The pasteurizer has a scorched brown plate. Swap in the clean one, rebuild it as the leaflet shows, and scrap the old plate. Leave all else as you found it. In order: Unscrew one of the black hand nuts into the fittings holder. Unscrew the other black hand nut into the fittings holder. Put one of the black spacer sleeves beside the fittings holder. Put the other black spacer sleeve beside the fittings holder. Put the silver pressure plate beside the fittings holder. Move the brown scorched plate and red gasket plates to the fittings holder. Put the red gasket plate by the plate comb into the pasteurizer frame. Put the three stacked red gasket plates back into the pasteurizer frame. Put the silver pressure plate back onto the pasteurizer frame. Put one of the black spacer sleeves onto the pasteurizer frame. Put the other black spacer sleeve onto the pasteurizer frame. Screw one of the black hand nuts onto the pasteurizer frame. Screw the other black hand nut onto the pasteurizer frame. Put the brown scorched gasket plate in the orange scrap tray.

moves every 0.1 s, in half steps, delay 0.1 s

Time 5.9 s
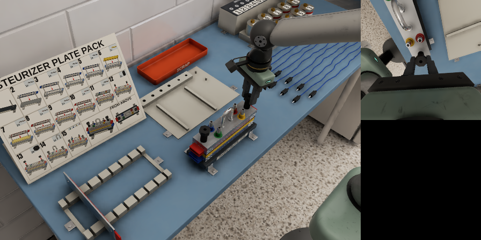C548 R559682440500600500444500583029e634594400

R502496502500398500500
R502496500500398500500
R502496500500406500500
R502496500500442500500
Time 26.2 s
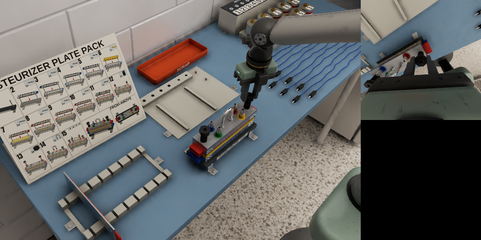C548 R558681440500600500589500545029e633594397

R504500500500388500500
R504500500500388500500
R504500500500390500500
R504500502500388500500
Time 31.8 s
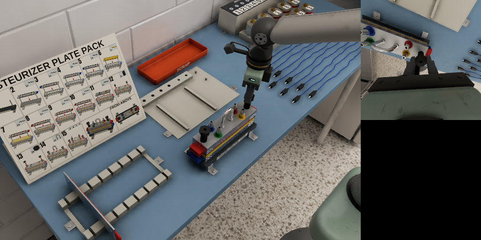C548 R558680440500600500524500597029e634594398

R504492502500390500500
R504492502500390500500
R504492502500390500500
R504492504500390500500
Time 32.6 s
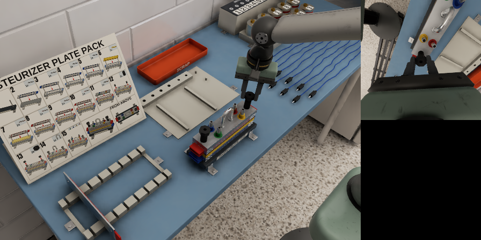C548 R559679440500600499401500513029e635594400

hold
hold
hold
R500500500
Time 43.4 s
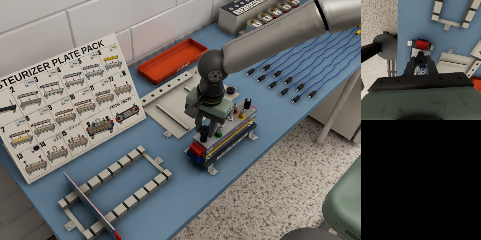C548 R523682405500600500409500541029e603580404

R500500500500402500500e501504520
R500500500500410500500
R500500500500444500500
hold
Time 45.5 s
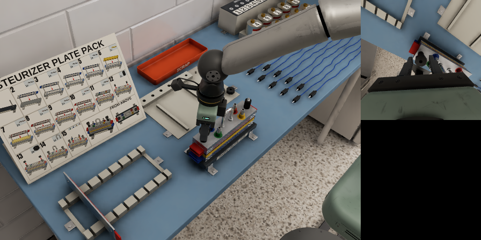C548 R523682405500600500528500596043e601579393

R500500500500616500500
R500500500500616500500
R500500500500616500500
R500500500500616500500
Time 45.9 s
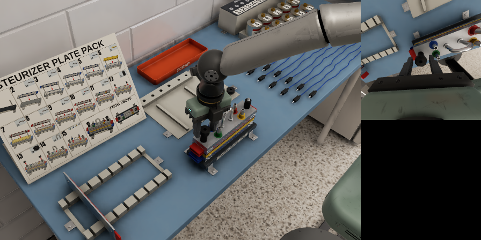C548 R523682405500600500592500538043e600579387

R500500500500614500500
R500500500500614500500
R502500500500616500500e494508464
R500500500500612500500
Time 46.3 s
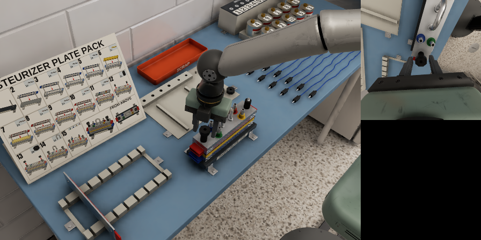C548 R523682405500600500588500452043e599580381

R500500498500592500500
R500500500500568500460
R500500500500536500460
R500500500500504500462
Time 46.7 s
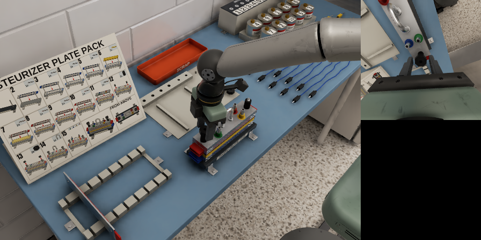C548 R523682405500600500535500406038e598582375

R500500500500454500500
R500500500500410500500
R500500500500392500500
R500500500500390500500
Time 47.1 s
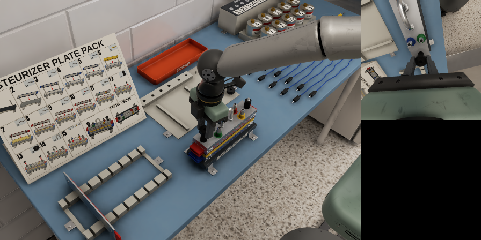C548 R523682405500600500562500421029e598581378

R500500500500390500500
R500500500500388500500
R500500500500388500500
R500500500500390500500
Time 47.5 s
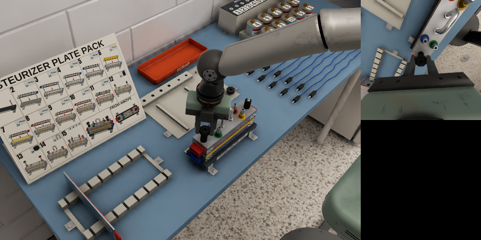C548 R523682405500600500600500495029e600580384

R500500500500390500500
R500500500500390500500
R500500500500390500500
R500500500500388500500
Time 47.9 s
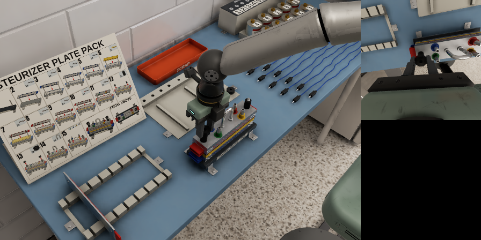C548 R523682405500600500569500572029e601580390

R500500500500390500500
R502500500500390500500
R502500500500390500500
R502500500500388500500
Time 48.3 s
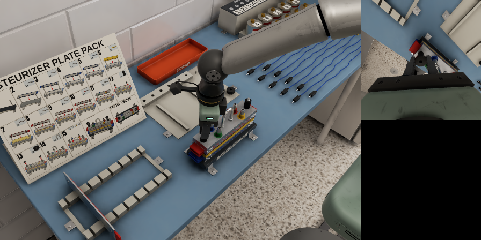C548 R523682405500600500491500600029e602580396

R500500500500388500500
R500500500500390500500
R500500500500390500500
R500500500500388500500
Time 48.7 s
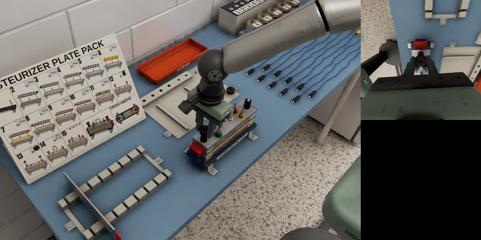C548 R523682405500600500419500558029e603580403

R500500500500388500500e501504524
R500500502500398500500
R500500502500438500500
R500500502500478500500
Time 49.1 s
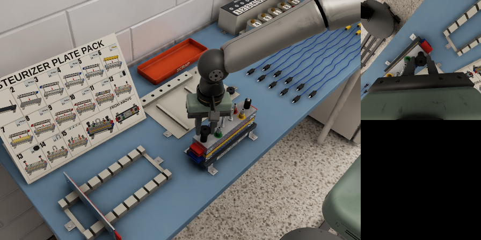C548 R523682405500600500402500479029e603581408

hold
hold
R500500500500502500514
R500500500500510500500
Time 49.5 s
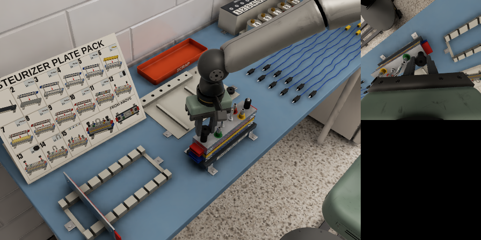C548 R523682405500600500405500469029e603582409

R500500500500550500500
R500500500500594500500
R500500500500612500500
R500500500500614500500
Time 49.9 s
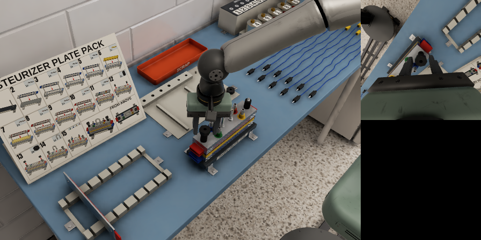C548 R523682405500600500400500507043e603581406

R500500500500616500500
R500500500500616500500
R500500500500614500500
R500500500500614500500
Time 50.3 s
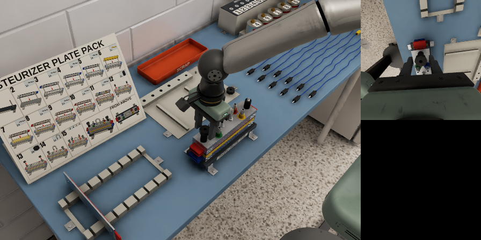C548 R523682405499600500443500582043e602580400

R500500500500616500500
R500500500500616500500
R500500500500616500500
R500500500500616500500
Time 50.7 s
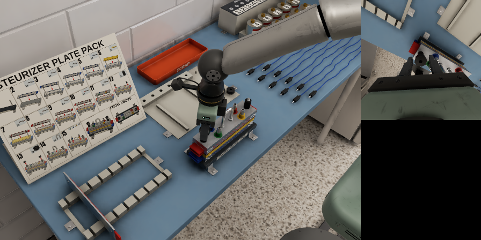C548 R523682405500600500528500596043e602579393

R500500498500616500500
R500500500500614500500
R500500500500614500500
R500500500500614500500
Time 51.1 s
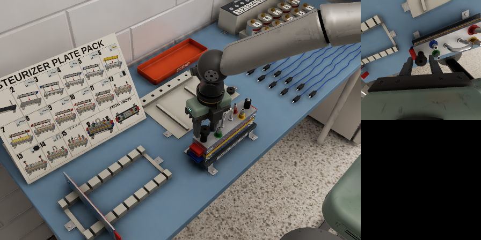C548 R523682405500600501593500538043e600579387

R500500500500616500500
R500500500500616500500
R500500500500616500500e494508464
R500500500500610500500
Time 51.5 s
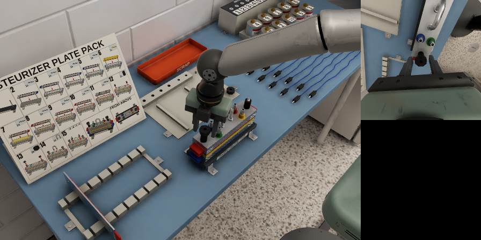C548 R523682405500600500588500452043e599580381

R500500500500592500500
R500500500500568500460
R500500500500536500460
R500500500502504500470
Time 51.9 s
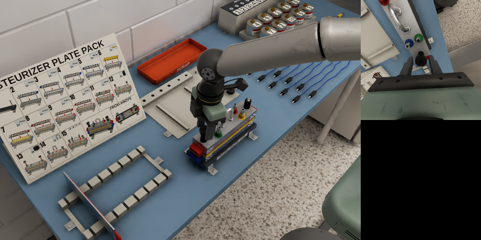C548 R523681405500600500535499406030e598582375

R502500500500454500500
R502500500500410500500
R500500500500392500500
R500500500500388500500
